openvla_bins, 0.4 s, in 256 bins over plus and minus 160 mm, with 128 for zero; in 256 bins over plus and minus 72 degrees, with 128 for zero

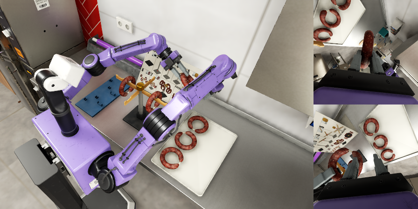R 221 -56 1011, -17 42 89, 42 85 -32, 45. L 132 -140 1058, 64 76 11, 71 -53 -46, 28. Base. Camera 1104, 4 -66 -75

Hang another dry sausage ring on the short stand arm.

144 166 187 124 139 124 114 103 102 169 119 102 127 0 128 128 128
